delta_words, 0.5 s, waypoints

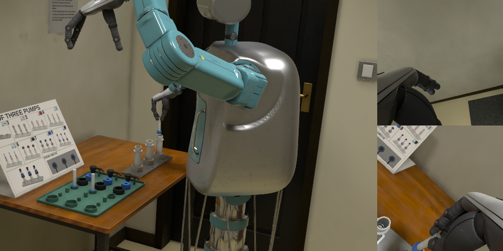R -88 560 2192, 0 100 0, -92 0 39, 3, tips 14 36 124, 22 54 126, 4 53 125. L -221 156 1294, 0 100 0, 99 0 11, 96, tips 15 12 123, 21 -106 124, 4 -106 125. Base. Camera 761, 2 26 97, 100 -7 0

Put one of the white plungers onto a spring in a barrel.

R right 7 down 5 away 16 tipaway 0 close 3t502511497i499491496m500499499 L right 0 B500500500
